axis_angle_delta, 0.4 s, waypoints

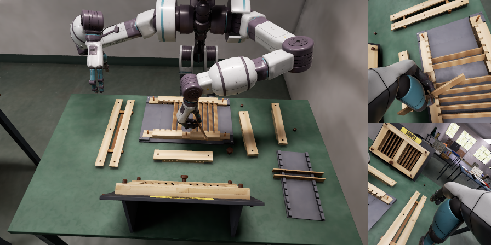R 502 -459 280, 0 -1 -100, 100 0 0, 119, tips 21 -14 152, 30 130 154, 6 130 155. L 608 -20 116, -20 57 -80, -29 74 60, 0, tips 21 -48 153, 34 -68 155, 9 -69 154. Base. Camera 1409 -53 1055, -64 -2 -76, -3 100 0

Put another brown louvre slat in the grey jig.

right position: 0.0 0.0 -0.1; rotation: 0.96 -0.26 0.14 0.2; thumb: 0.0 0.0 0.0; index: 0.0 0.0 0.0; middle: 0.0 0.0 0.0
left position: -7.8 -12.8 0.1; rotation: 0.35 0.11 -0.93 16.7; gripper: 0.0; thumb: 0.2 -1.6 -0.6; index: -0.2 1.0 -0.4; middle: -0.1 0.9 -0.4
base: 0.0 0.0 0.0
